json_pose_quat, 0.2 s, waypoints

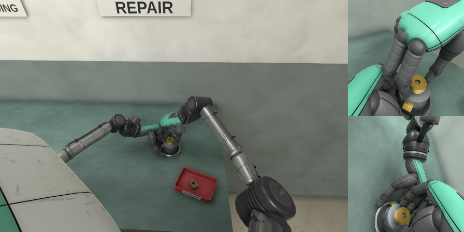R 612 -94 61, 0 -1 -100, 38 93 -1, 34, tips 15 23 125, 24 71 126, 6 71 126, -10 40 66, -21 39 59. L 614 -80 13, -37 -60 -71, -85 53 0, 46, tips 16 -8 125, 15 -94 126, 6 -45 63, -10 -43 56, -22 -41 51. Base. Camera 41 -168 687, 75 8 -66, 8 -100 -2
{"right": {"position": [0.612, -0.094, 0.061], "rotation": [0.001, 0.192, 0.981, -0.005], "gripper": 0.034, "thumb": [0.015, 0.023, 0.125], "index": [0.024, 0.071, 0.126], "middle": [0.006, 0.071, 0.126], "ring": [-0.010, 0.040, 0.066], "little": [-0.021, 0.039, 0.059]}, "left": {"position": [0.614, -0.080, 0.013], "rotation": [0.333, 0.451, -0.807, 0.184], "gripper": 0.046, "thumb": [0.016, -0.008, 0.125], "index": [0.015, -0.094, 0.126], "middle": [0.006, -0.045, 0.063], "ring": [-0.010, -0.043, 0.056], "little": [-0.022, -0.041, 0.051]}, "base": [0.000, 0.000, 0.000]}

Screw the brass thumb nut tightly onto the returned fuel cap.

{"right": {"position": [0.612, -0.093, 0.061], "rotation": [0.002, -0.015, 1.000, -0.004], "thumb": [0.015, 0.022, 0.125], "middle": [0.006, 0.072, 0.126], "little": [-0.021, 0.039, 0.060]}, "left": {"rotation": [0.333, 0.451, -0.808, 0.184], "gripper": 0.031, "thumb": [0.016, -0.033, 0.122], "index": [0.016, -0.068, 0.126], "middle": [0.006, -0.044, 0.064], "little": [-0.021, -0.041, 0.051]}}
